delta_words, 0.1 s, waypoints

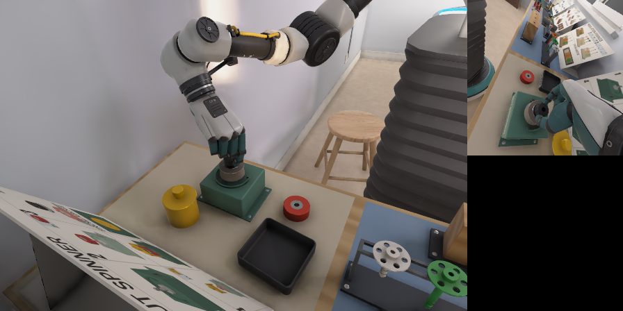R -35 370 469, 0 100 0, 62 0 -78, 13, tips 17 27 124, 15 66 125, 7 45 63, -10 42 56, -22 42 50. Base. Camera 486, -5 61 79, 100 8 0

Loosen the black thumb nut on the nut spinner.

R right 1 ccw 15 close 13t500518494i503483495m500500500r500500500l501499501 B500500500
